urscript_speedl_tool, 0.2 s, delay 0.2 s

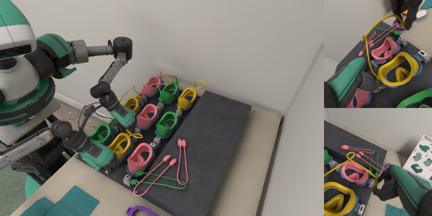R -174 673 450, 14 96 24, 86 0 -51, 4, tips 16 33 124, 16 59 125, 7 45 63, -10 43 56, -22 42 51. L -147 719 622, 3 100 6, -86 0 50, 3, tips 14 -34 125, 15 -61 125, 7 -44 67, -10 -41 60, -22 -41 54. Base. Camera 740, 0 67 74, 100 0 0

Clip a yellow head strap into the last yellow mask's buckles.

speedl(in_tool([-0.006, -0.057, 0.036, -0.04, 0.12, 0.03]), a=5) # right
rq_move(255) # right
set_thumb([0.000, 0.000, 0.000]) # right
set_index([0.000, 0.000, 0.000]) # right
set_middle([0.000, 0.000, 0.000]) # right
set_ring([0.000, 0.000, 0.000]) # right
set_little([0.000, 0.000, 0.000]) # right
speedl(in_tool([-0.079, 0.004, -0.013, 0.01, 0.68, -0.03]), a=5) # left
rq_move(253) # left
set_thumb([-0.004, 0.011, 0.004]) # left
set_index([0.000, -0.008, 0.004]) # left
set_middle([0.000, -0.008, -0.003]) # left
set_ring([-0.005, -0.004, -0.004]) # left
set_little([0.000, 0.000, 0.000]) # left
set_base([0.000, 0.000, 0.00])
